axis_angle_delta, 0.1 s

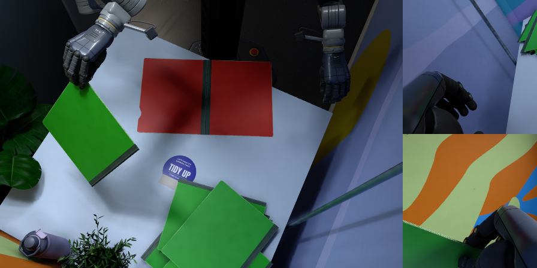R 374 -570 1211, 44 -57 -69, 43 -55 72, 0, tips 16 38 124, 21 51 125, 5 51 124, -12 49 121, -27 49 110. L 500 108 938, 36 -9 -93, -90 22 -37, 30, tips 15 -24 124, 21 -70 126, 4 -69 125, -13 -70 121, -27 -72 109. Camera 889 -438 2089, -32 11 -94, 32 95 0

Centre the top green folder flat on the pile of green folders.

right position: 0.0 0.0 1.5; rotation: -0.59 -0.75 0.30 0.2; thumb: 0.2 1.7 -0.6; index: -0.2 -1.5 -0.7; middle: 0.0 -0.1 -0.1; ring: 0.0 -0.3 -0.1; little: 0.0 0.0 0.0
left position: 0.0 0.0 1.5; gripper: 3.1; thumb: 0.0 0.0 0.0; middle: 0.0 0.0 0.0; ring: 0.0 0.0 0.0; little: 0.0 0.0 0.0
